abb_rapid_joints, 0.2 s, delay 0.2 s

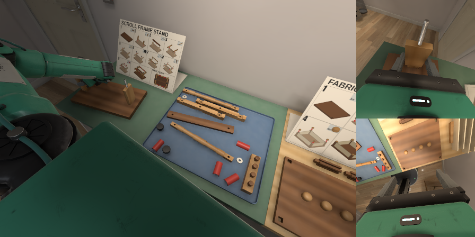R joints 116 65 -93 119 -70 102 -125, 462 -319 388, 0 0 -100, 0 -100 0, 110. L joints 83 86 -119 85 -145 83 -51, 360 852 91, -25 83 -50, 96 29 0, 55. Torso joints 670. Base. Head 37 53. Camera 113 46 653, 48 36 -80, 60 -80 0
T_ROB_R: MoveAbsJ [115.9,65.2,-93.2,118.6,-70.5,102.4,-124.8], vmax, fine, tool0;
T_ROB_R: g_MoveTo 110.0;
T_ROB_L: MoveAbsJ [82.6,86.3,-119.0,85.2,-144.6,83.3,-51.3], vmax, fine, tool0;
T_ROB_L: g_MoveTo 55.1;
Set_torso [670.3];
Set_base [0.0,0.0,0.0];
Set_head [36.6,52.8];

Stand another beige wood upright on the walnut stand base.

T_ROB_L: MoveAbsJ [81.8,85.7,-119.4,84.7,-144.5,82.7,-50.6], vmax, fine, tool0;
T_ROB_L: g_MoveTo 45.4;
Set_head [36.5,52.8];
